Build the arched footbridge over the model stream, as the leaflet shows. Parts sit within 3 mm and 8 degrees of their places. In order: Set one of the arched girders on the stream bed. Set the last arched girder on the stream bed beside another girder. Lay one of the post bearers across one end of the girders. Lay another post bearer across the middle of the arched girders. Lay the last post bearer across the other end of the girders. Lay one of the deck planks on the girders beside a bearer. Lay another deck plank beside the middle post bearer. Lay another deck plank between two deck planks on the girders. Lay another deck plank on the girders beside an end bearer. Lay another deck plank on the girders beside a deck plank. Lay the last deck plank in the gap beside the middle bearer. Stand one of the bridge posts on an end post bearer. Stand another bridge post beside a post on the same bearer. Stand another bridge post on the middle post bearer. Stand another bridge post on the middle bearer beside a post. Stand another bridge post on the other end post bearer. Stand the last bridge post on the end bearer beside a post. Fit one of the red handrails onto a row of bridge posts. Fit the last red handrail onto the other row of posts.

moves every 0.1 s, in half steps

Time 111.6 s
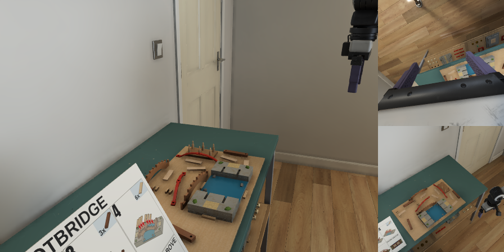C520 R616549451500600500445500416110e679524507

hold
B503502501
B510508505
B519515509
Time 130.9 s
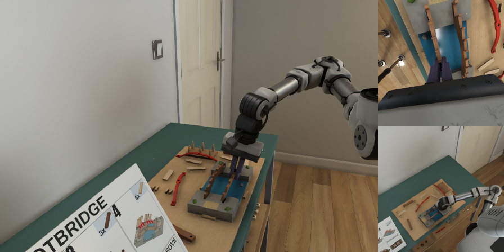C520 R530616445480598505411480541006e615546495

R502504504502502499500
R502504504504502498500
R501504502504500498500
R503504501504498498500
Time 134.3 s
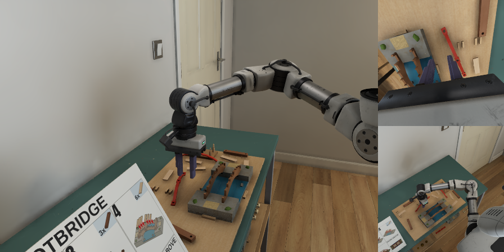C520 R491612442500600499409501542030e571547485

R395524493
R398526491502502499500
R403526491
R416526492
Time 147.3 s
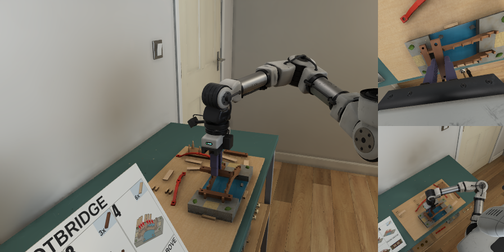C520 R518607441500600500543500590017e590544491

R542496558500492500500
R529506542500494500500
R516514522
R506514508
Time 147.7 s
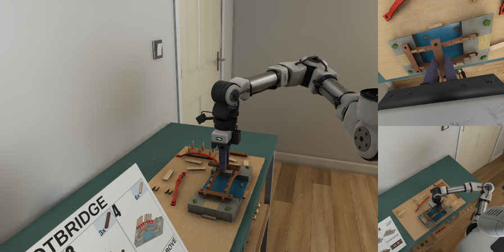C520 R524609448500600500540500592017e601545494

R501510502
R500506500
hold
hold
hold
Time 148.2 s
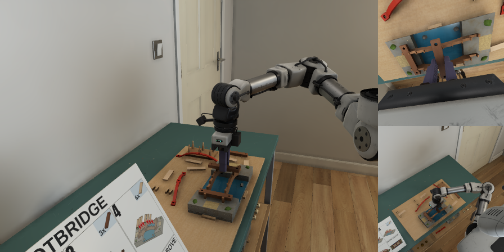C520 R524610448500600500540500592017e601546495

R499506498
R499512498
R502516499
R502518499
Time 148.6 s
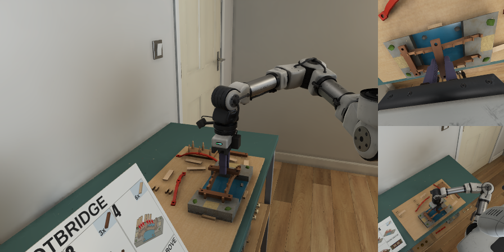C520 R524612448500600500540500592017e601547495

R500516500
R500512500500498500500
hold
hold
hold
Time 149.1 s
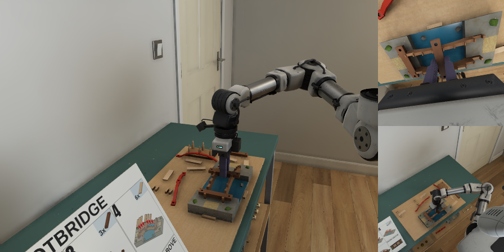C520 R524614448500600500539500592017e600548495

R498500501500500500510
hold
R500500500
hold
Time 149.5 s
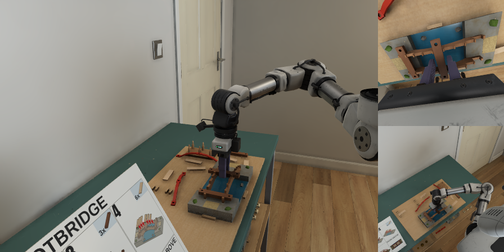C520 R524614448500600500539500592027e600548495

hold
R500492500
R500482500500500500503
R501472502
R502470506
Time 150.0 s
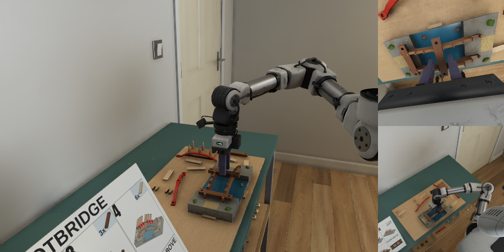C520 R524611448500600500539500592030e601546495

R506480519
R510492539500502500500
R518502564
R524508583500502500500
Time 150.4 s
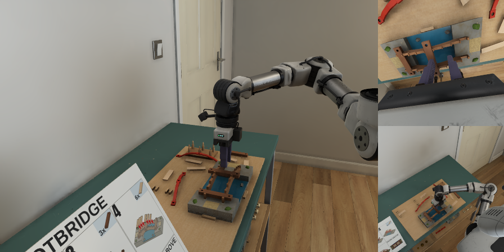C520 R526609456500600500540500592030e607546495

R530514596500502500500
R532518601500502500500
R531518604500502500500
R530520602500504500500
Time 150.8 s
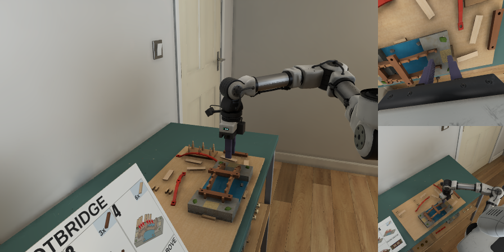C520 R533612478500600499541501591030e621550496

R530522602
R530524602502502499500e537524500
R531524598e526524500
R528526590502502499500
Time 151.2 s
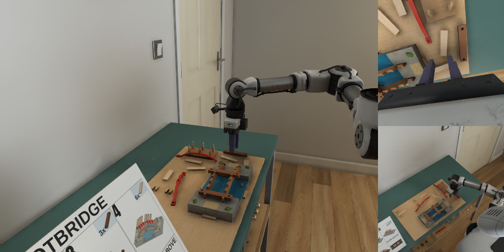C520 R539617499500600499543501590030e629555496

R523524575
R516522554500502500500
R509516531
R503514512
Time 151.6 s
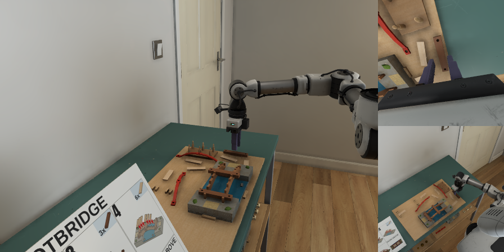C520 R543621511500600499544501590030e632558496

R501508502
R500504500
R500502500
hold
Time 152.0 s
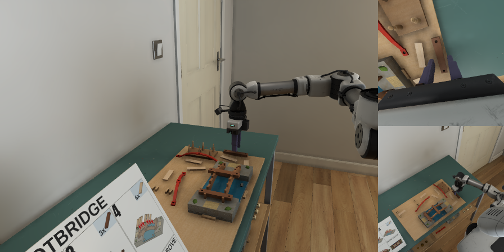C520 R543623512500600500544500590030e632559496

hold
hold
R497506499
R497512499
R500520500
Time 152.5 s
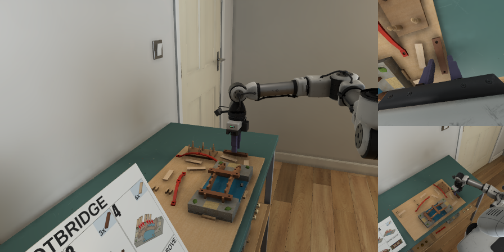C520 R543624512500600500544500590030e632559496

R500524500
R500520500
R500514500
hold
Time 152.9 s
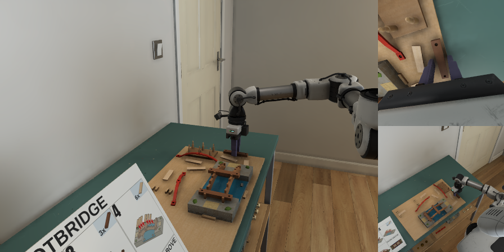C520 R543628512500600500544500590030e631561496

R500504500
R500502500500500500482
hold
hold
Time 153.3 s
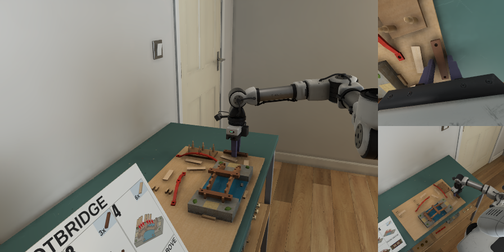C520 R543629512500600499544500590030e631562496

hold
hold
hold
R500498500
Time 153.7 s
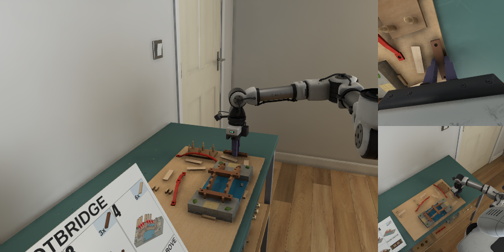C520 R543629512500600499544500590017e631562496

R500490500500500500494
R500482496
R496474480
R489470459500498500500
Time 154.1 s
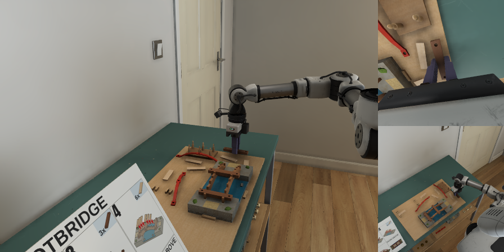C520 R543625510500600500544500590017e632560496

R483466434
R478462414500498500500
R476460402500496500500
R474462398
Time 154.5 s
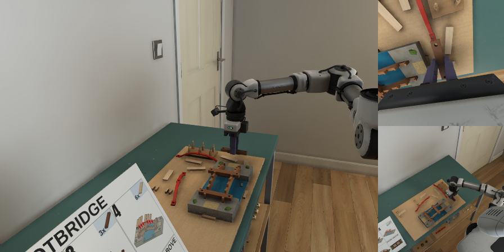C520 R538616490500600500542500591017e628554496

R476466397497496499500
R476472404
R482482421500498500500e464492502
R486492443500498500500e470498502
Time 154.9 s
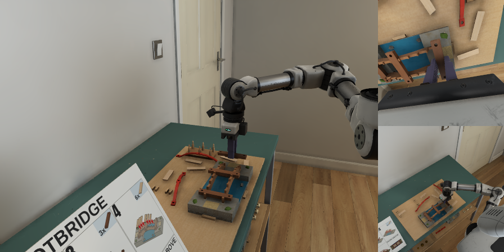C520 R533611471500600500540500592017e620550496

R492502466
R495508487
R499508498
R500506500
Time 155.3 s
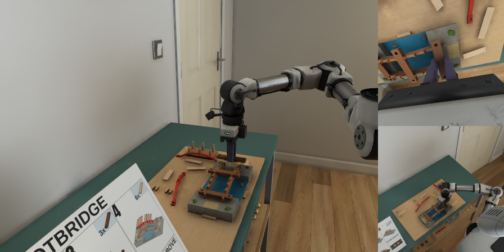C520 R532612469501600500540500592017e618550496

hold
hold
hold
R501508502
R500516500
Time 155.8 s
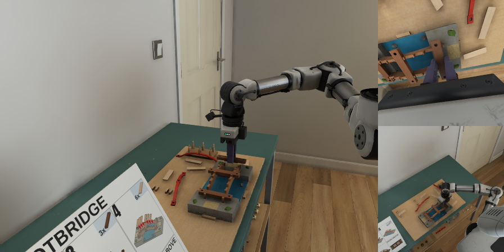C520 R532614469501600500540500592017e618551496

R500520500
R499520498
R500522500
R500522500
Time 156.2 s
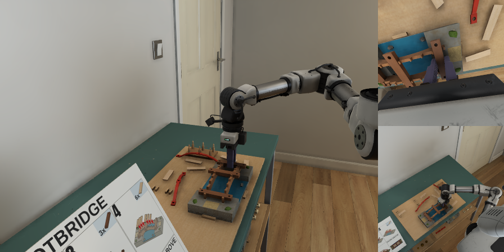C520 R532619469501600500540500592017e617553497

R500516500
R500512500
hold
hold
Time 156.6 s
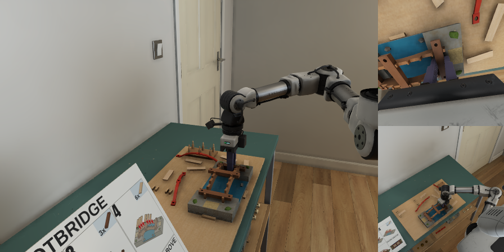C520 R532621469501600500540500592017e617554497

hold
R500500500500500500510
hold
hold
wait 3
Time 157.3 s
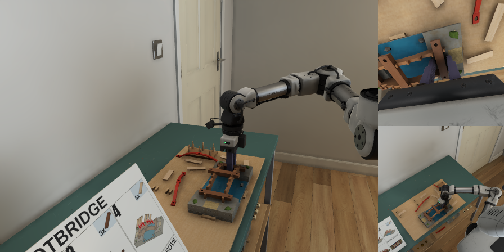C520 R532621469501600500540500592027e617554497

R500496500
R500488500
R499476503500500500503
R500466504
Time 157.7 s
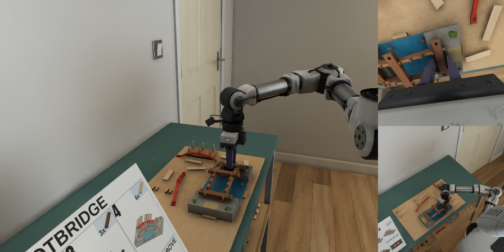C520 R532617469501600500540500592027e617553497

R502468519500504500500
R503478542500510500500
R505492568500516500500
R506506586500520500500
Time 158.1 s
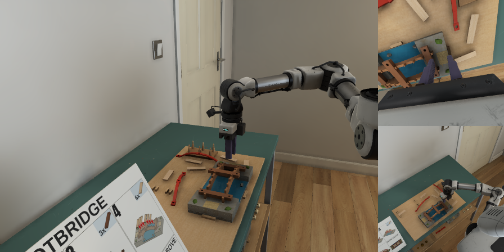C520 R533613479500600500548500588030e621551496

R508520596500522500500
R508528596500522500500
R507530582500520500500
R505530563500516500500
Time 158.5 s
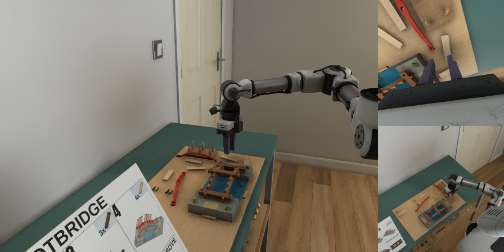C520 R535619498500600499561501579030e624554497

R502526540503510501500
R500520520
R500512504
R500508500500500500500
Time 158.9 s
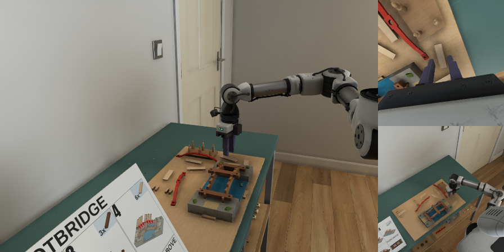C520 R535623502500600500563500578030e624556497

hold
hold
hold
R500506500
R500512500
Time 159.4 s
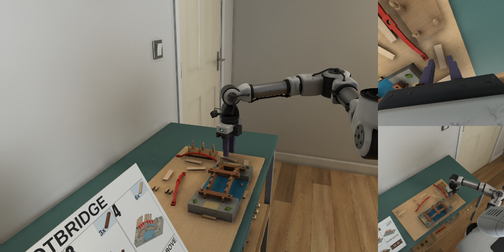C520 R535624502500600500563500578030e624557497

R500520500
R499524498
R499520498
R500514500
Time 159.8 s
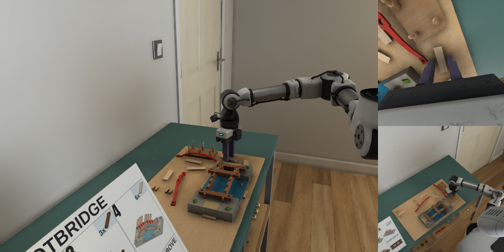C520 R535628502500600500563500578030e624559497

hold
R500504500
R500502500500500500482
hold
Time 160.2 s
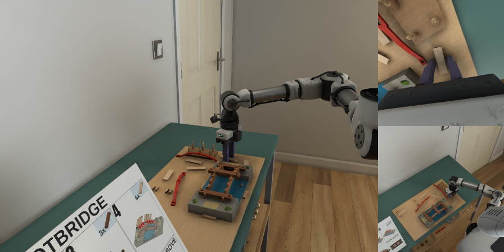C520 R535629502500600500563500578030e624559497

hold
hold
hold
hold
R500498500
